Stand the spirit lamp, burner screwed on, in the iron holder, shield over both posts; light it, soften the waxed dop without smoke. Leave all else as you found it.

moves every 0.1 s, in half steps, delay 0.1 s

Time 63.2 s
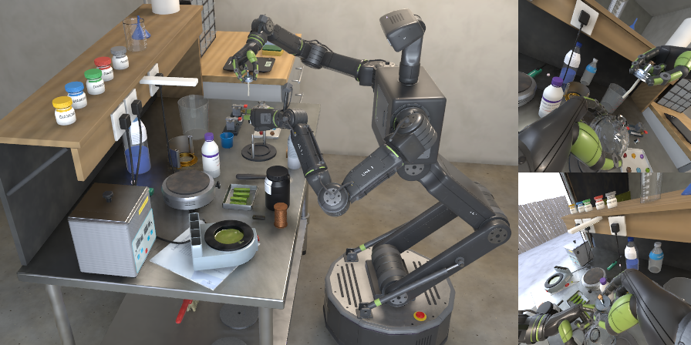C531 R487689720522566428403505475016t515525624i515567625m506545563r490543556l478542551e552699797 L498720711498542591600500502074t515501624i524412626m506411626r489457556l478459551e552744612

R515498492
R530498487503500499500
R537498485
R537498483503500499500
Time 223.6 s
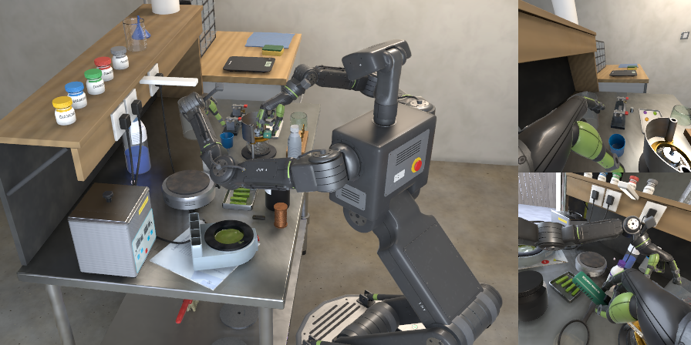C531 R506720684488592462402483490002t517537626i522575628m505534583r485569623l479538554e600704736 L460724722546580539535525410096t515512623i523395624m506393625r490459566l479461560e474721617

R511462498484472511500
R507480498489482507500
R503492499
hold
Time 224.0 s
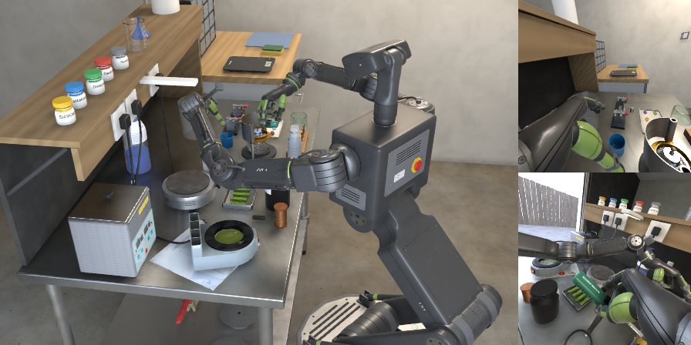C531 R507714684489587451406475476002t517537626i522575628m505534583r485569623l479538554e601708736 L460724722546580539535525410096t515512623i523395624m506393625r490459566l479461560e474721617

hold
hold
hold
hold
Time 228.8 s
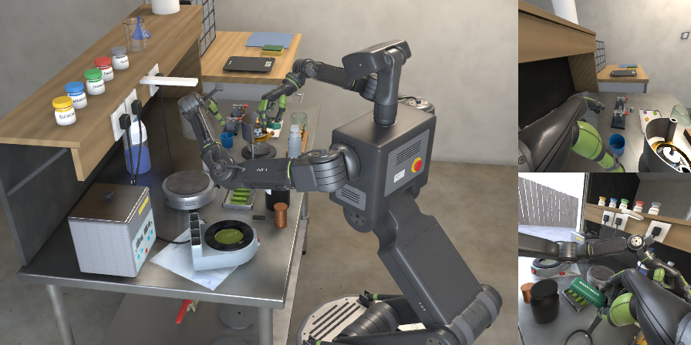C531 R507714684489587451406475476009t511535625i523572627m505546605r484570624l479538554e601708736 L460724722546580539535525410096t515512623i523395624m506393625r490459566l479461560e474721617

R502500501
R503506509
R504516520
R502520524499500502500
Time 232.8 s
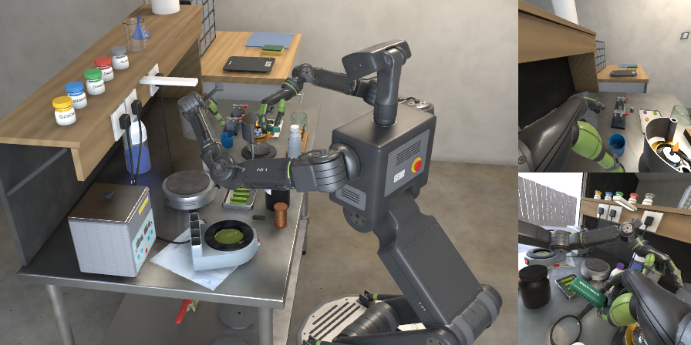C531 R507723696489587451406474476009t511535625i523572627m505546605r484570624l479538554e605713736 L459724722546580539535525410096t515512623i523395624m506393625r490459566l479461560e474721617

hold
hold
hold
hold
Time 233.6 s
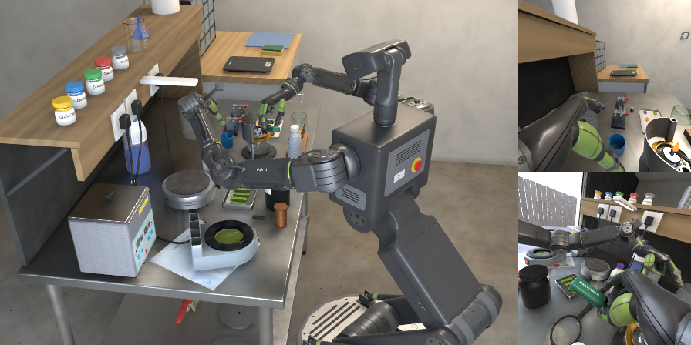C531 R507723696489587451406474476009t511535625i523572627m505546605r484570624l479538554e605713736 L459724722546580539535525410096t515512623i523395624m506393625r490459566l479461560e474721617

hold
hold
hold
Rm500495500
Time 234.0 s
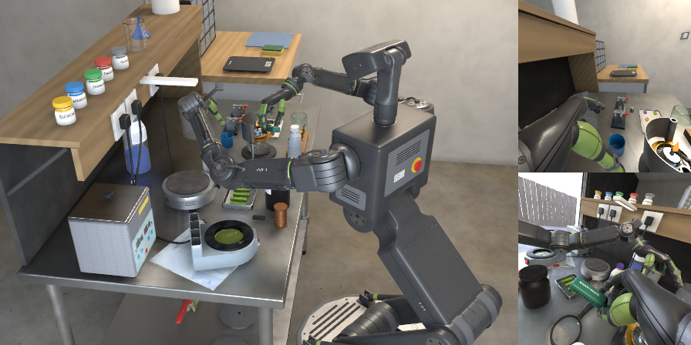C531 R507723696489587451406474476009t511535625i523572627m505546605r484570624l479538554e605713736 L459724722546580539535525410096t515512623i523395624m506393625r490459566l479461560e474721617

Rm501494493
hold
Ri500493499m500498496r502490497
hold
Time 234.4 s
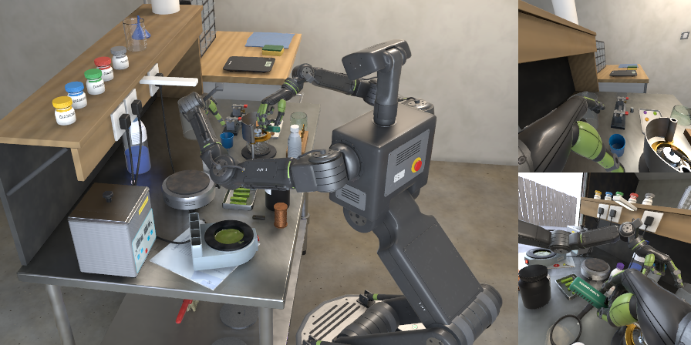C531 R507723696489587451406474476008t511534625i523571627m506542600r484569624l479538554e605713736 L459724722546580539535525410096t515512623i523395624m506393625r490459566l479461560e474721617

Rm500498498
hold
hold
hold
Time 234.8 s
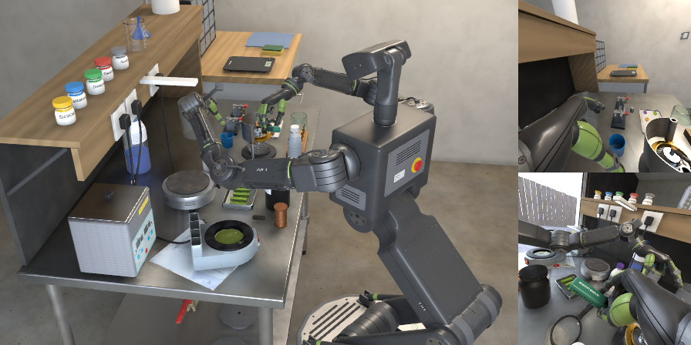C531 R507723696489587451406474476008t511534625i524571627m505541599r485569624l479538554e605713736 L459724722546580539535525410096t515512623i523395624m506393625r490459566l479461560e474721617

hold
hold
hold
hold
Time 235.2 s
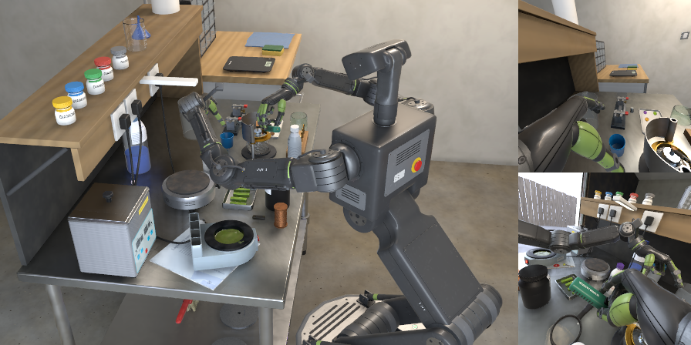C531 R507723696489587451406474476008t511534625i524571627m505541599r485569624l479538554e605713736 L459724722546580539535525410096t515512623i523395624m506393625r490459566l479461560e474721617

hold
hold
hold
hold
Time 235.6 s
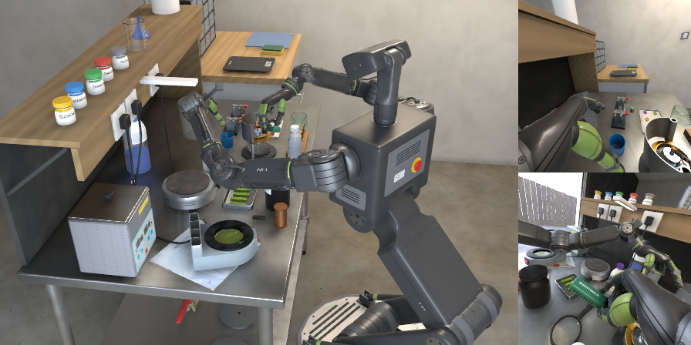C531 R507723696489587451406474476008t511534625i524571627m505541599r485569624l479538554e605713736 L459724722546580539535525410096t515512623i523395624m506393625r490459566l479461560e474721617

hold
hold
hold
hold
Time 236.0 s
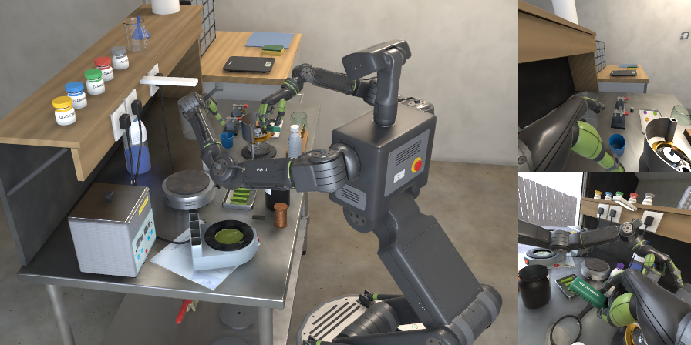C531 R507723696489587451406474476008t511534625i524571627m505541599r485569624l479538554e605713736 L459724722546580539535525410096t515512623i523395624m506393625r490459566l479461560e474721617

hold
hold
hold
hold
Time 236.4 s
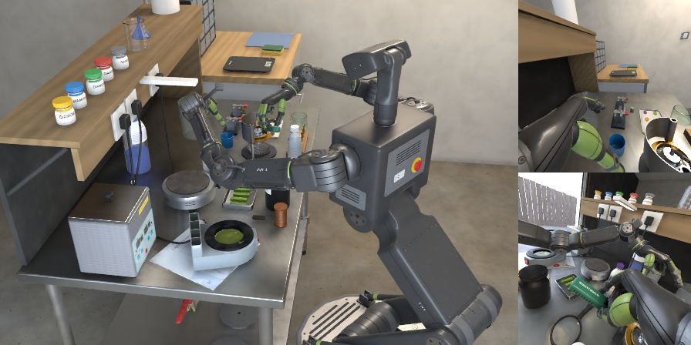C531 R507723696489587451406474476008t511534625i524571627m505541599r485569624l479538554e605713736 L459724722546580539535525410096t515512623i523395624m506393625r490459566l479461560e474721617

hold
hold
hold
hold
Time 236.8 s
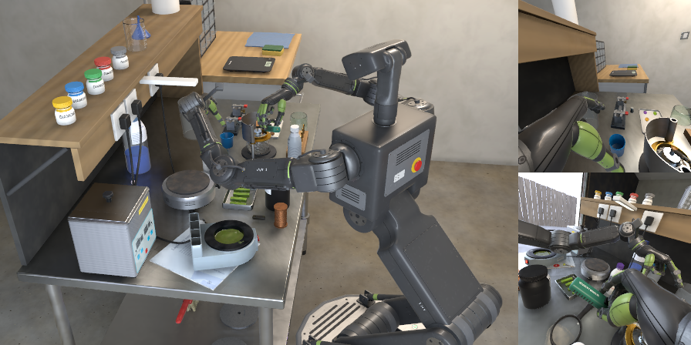C531 R507723696489587451406474476008t511534625i524571627m505541599r485569624l479538554e605713736 L459724722546580539535525410096t515512623i523395624m506393625r490459566l479461560e474721617

Rm500495492
hold
Rm500496495
hold
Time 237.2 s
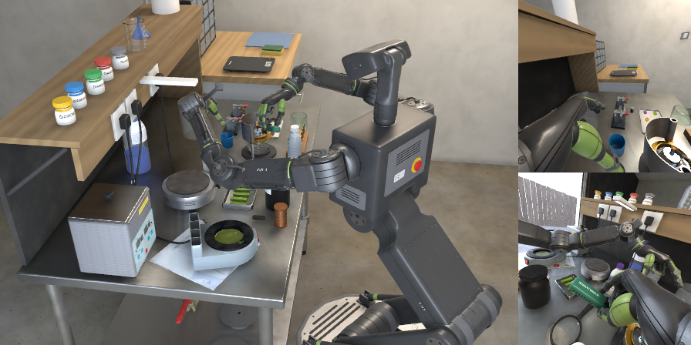C531 R507723696489587451406474476007t511533625i524571627m505539595r485569623l479538554e605713736 L459724722546580539535525410096t515512623i523395624m506393625r490459566l479461560e474721617

hold
Rm500498497
hold
hold
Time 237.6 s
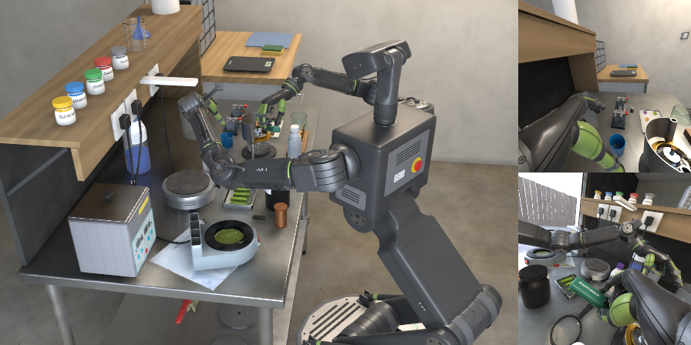C531 R507723696489587451406474476007t511533625i524571627m505539594r485569623l479538554e605713736 L459724722546580539535525410096t515512623i523395624m506393625r490459566l479461560e474721617

Rm500498497
hold
hold
hold
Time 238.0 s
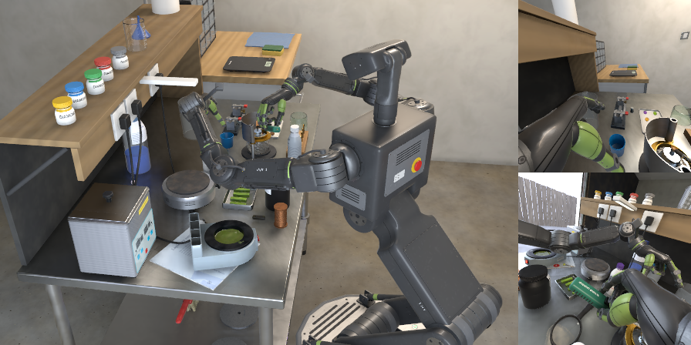C531 R507723696489587451406474476006t511533625i524571627m505539593r485569623l479538554e605713736 L459724722546580539535525410096t515512623i523395624m506393625r490459566l479461560e474721617

hold
hold
hold
hold
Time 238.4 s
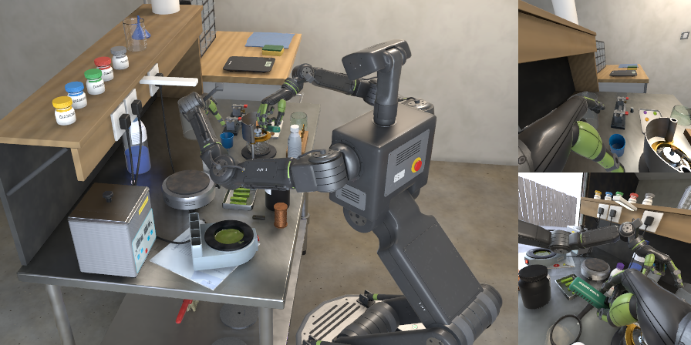C531 R507723696489587451406474476006t511533625i524571627m505539593r485569623l479538554e605713736 L459724722546580539535525410096t515512623i523395624m506393625r490459566l479461560e474721617

hold
hold
hold
hold
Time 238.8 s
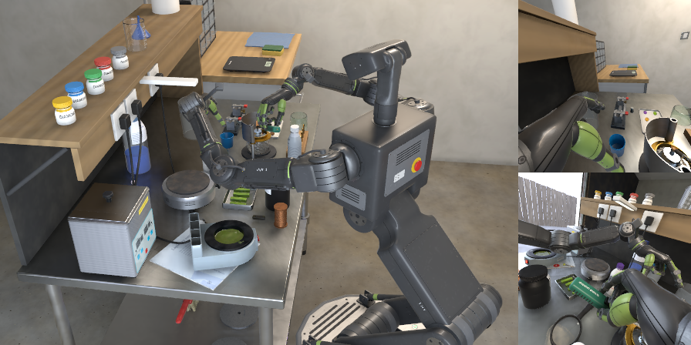C531 R507723696489587451406474476006t511533625i524571627m505538593r485569623l479538554e605713736 L459724722546580539535525410096t515512623i523395624m506393625r490459566l479461560e474721617

hold
hold
Li499499500m500510500
Li496500500m499535493
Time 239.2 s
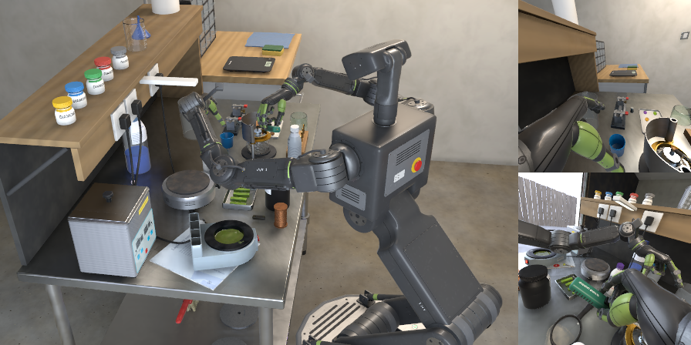C531 R507723696489587451406474476006t511533625i524571627m505539593r485569623l479538554e605713736 L459724722546580539535525410096t515512623i523394624m506394625r490459566l479461560e474721617

Li493500499m499554471
Li493501499m500547457
Li496499499m502524463
Li499497499
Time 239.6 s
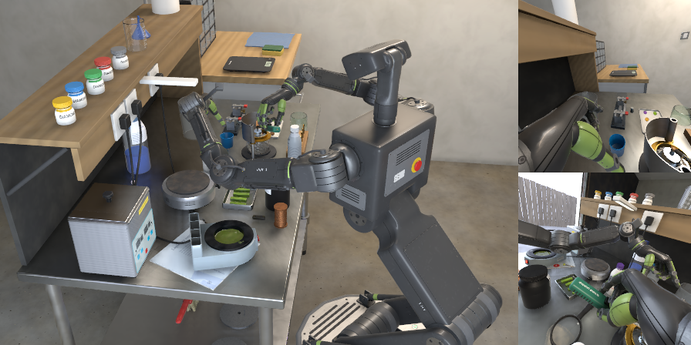C531 R507723696489587451406474476006t511533625i524571627m505538593r485569623l479538554e605713736 L459724722546580539535525410070t515512623i515398625m506455584r490459566l479461560e474721617

Lm500502493
Lm500500495
hold
hold
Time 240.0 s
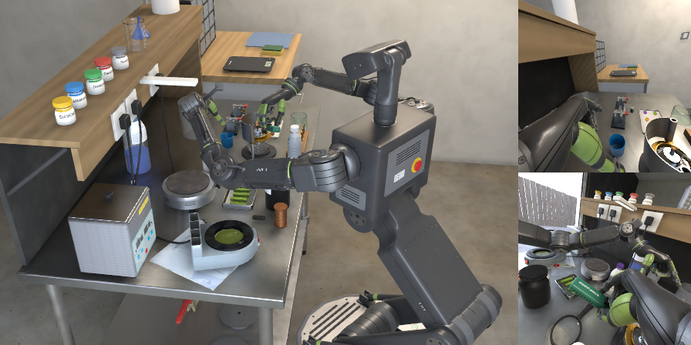C531 R507723696489587451406474476006t511533625i524571627m505539593r485569623l479538554e605713736 L459724722546580539535525410071t515512623i515394624m506457575r490459566l479461560e474721617

hold
R502494494 L505496491501502503500t500498501i500501500
R509480480 L526494460500508513500t500484501i500511502
R515466461 L546492425499514521500t500483499i499512502
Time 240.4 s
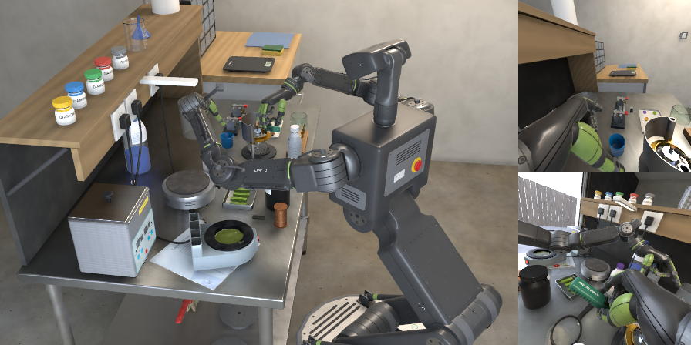C531 R507723695489587451406474476006t511533625i524571627m505538593r485569623l479538554e605713736 L460724721545580539533526409069t515511623i515396624m506456574r490459566l479461560e473721617

R522456455 L555490405500520525500t500488497i499515495e476516416
R525456462 L553488400499522527500t500492492i500511491e479508417
R536456493505502497500 L547488400497522527500t501489485i501513483
R552456528508506496500 L538488401497522527500t501490486i501511487
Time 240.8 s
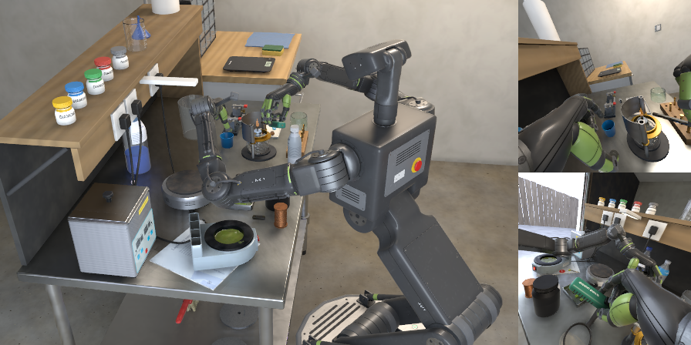C531 R512714687488587452406474476006t511533625i524571627m505538593r485569623l479538554e606709737 L470723701534588534515530406040t515491618i515416618m506456574r490459566l479461560e469725600

R561454550509508497500 L524482398500524525500t501489491i501510493
R566454560510508495500 L512476396499528521500t501490497i501509499
R568454561512506496500 L505468396499532510500t501488499i501511500
R566454562512506496500e554470501 L505464398497536501500i501505500
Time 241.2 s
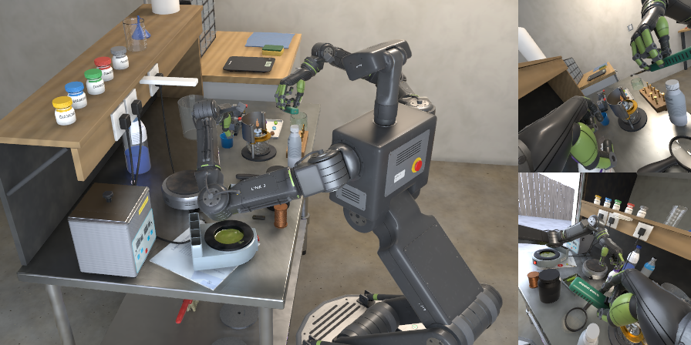C531 R525705698489591459404479480006t511533625i524571627m505538593r485569623l479538554e616703739 L474719679524593528493531405019t517477607i517430608m506456574r490459566l479461560e467724583

R566454562512506496500e553466499 L502462399496538499500i501505500
R566454562510508495500 L495464401492538497500
R566456562510508495500 L485466400492536499500t500502499i501506498m500500499r500500499l500500499
R561458558510506495500 L481468407492532499500t500501500i500501499m500500501r500501500l500501500
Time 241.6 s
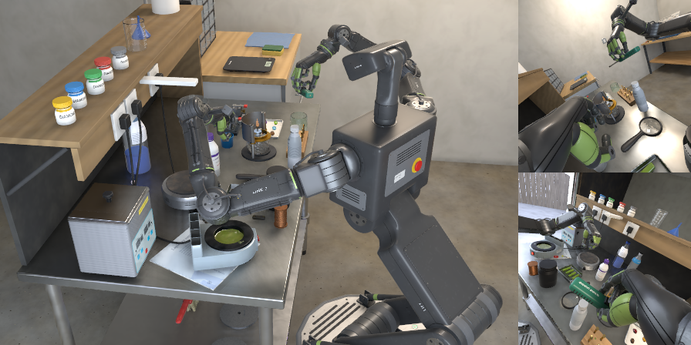C531 R539695712489594467403483484006t511534625i524571627m505538593r485569623l479538554e628697739 L474712658531593518469528409009t517470606i518437608m506456574r490459566l479461560e467721573

R539472534508504496500 L486480440494520500500t500497499i500504498m500500499r500500499l500500499
R515488511 L493490477t501489496i501509496m500500497r500500497l500500498
Lt500499501i499498501m500500501r500500501l500500501
L500498500500502500500i499495502m500500502l500500501
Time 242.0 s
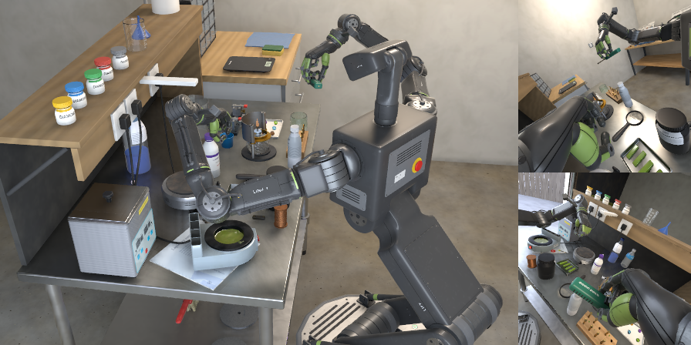C531 R545691719490595471402486486006t511534625i524571627m505538593r485569623l479538554e633694738 L471709647532594511458525413000t518465604i519443605m506457572r490460564l479461558e466718571

L503498499t500505502r500500502
hold
hold
hold
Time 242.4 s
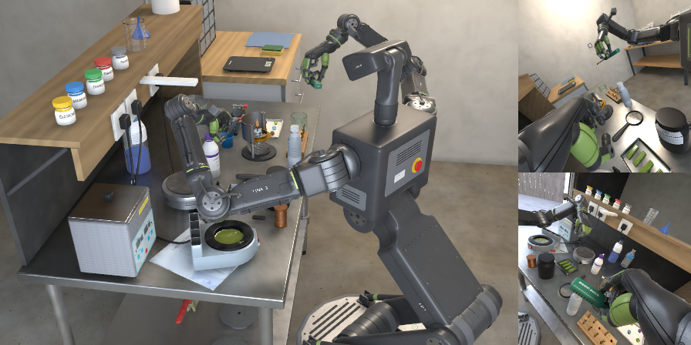C531 R545691718491595471402486486006t511534625i524571627m505538593r485569623l479538554e633694738 L471709647532594511457525413007t518469606i518437608m506457574r490460566l478461559e466718571

B500500501
B500500505
B500500511
B500500517
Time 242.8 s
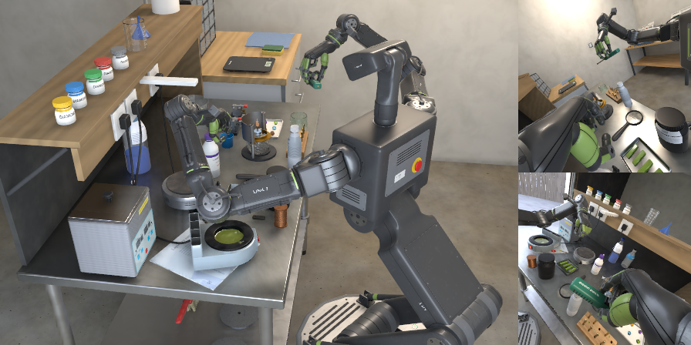C531 R544691718491595471402486485006t511534625i524571627m505538593r485569623l479538554e632694738 L471709646532594511458525413008t518469606i518437608m506457574r490460566l478461559e466718570

B500500522
B500500528
B500500534
B500500540
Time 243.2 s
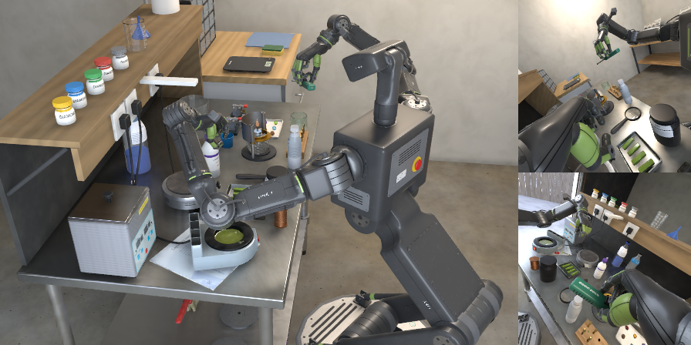C531 R537691715493595471404486478006t511534625i524571627m505538593r485569623l479538554e624694741 L469709638531594514465525410008t518469606i518437608m506457574r490460566l478461559e469718562

B500500545
B500500550
B500500554
B500500558
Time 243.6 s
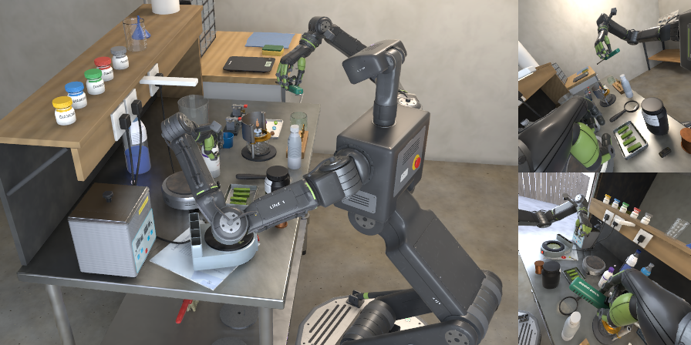C531 R524691706497595470408486464006t511534625i524571627m505538593r485569623l479538554e607694744 L467709621529594518478525406008t518469606i518437608m506457574r490460566l478461559e477718547

B500500563
B500500568
B500500571
B500500574
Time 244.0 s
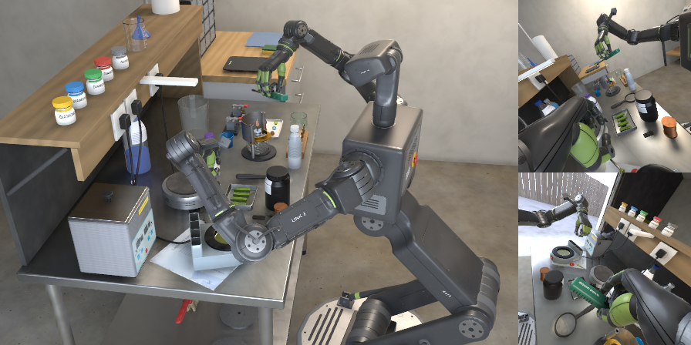C531 R505691690504595470418486445006t511534625i524571627m505538593r485569623l479538554e576694745 L468709594525594524499525403008t518469606i518437608m506457574r490460566l478461559e497718522

B500500577
B500500580
B500500582
B500500584
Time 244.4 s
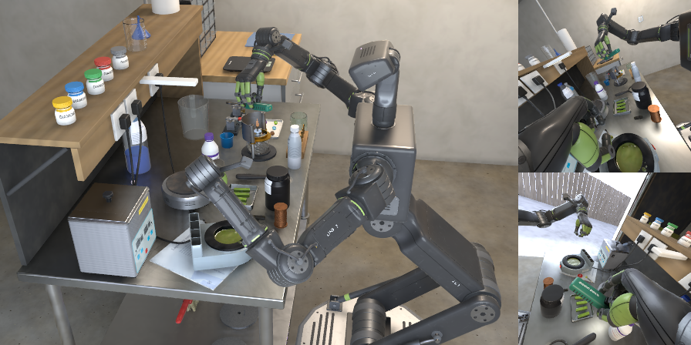C531 R490691668511595472433486427006t511534625i524571627m505538593r485569623l479538554e546694738 L476709566518594529521525406008t518469606i518437608m506457574r490460566l478461559e521718503

B500500585
B500500585
B500500587
B500500588
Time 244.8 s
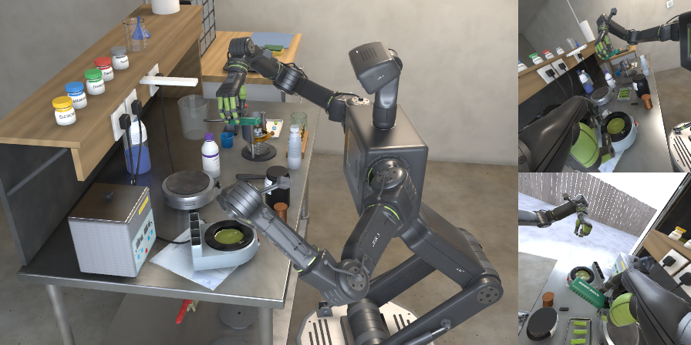C531 R479691641517595475454486413006t511534625i524571627m505538593r485569623l479538554e516694722 L493709539510594533545525414008t518469606i518437608m506457574r490460566l478461559e551718489

B500500587
B500500587
B500500585
B500500584
